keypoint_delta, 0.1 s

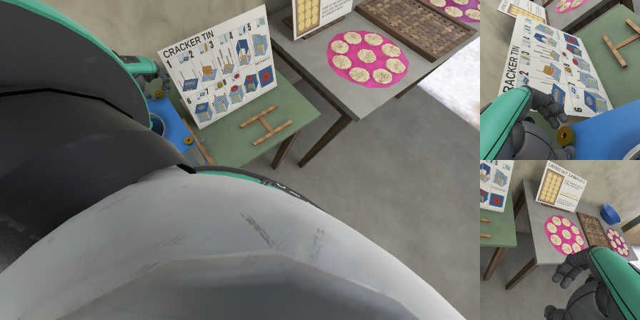R 444 153 95, -1 100 1, 6 -1 100, 31, tips 15 24 124, 23 70 125, 7 70 125, -10 40 66, -22 39 59. L -260 431 391, 1 100 0, -70 1 -72, 32, tips 15 -23 124, 24 -70 125, 6 -70 125, -10 -40 66, -20 -35 59. Base. Head 31 69. Camera 644, -1 94 35, 100 1 0

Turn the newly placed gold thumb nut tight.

R500500500t500500500r500500500l500500499 L505500507500501501500501501t500500500i500500500m500500500r500500499l500500500 B500500500
